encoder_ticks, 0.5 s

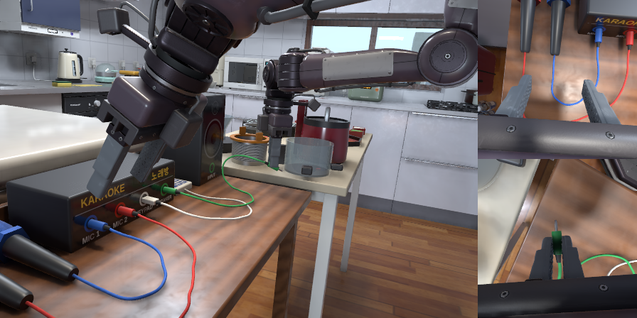R joints 3 -3 10 84 42 -85 98, 430 -319 71, -1 0 -100, -50 86 0, 10. L joints -7 35 -22 111 -25 -60 60, 463 202 156, 50 -1 -87, -2 -100 0, 60. Torso joints 865. Base. Camera 196 530 283, 35 -91 -23, -93 -37 7
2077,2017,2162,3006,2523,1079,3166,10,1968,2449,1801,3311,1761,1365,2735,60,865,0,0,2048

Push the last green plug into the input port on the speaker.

2039,2036,2195,3041,2203,1067,2767,0,1968,2449,1801,3311,1761,1365,2735,60,865,0,0,2048
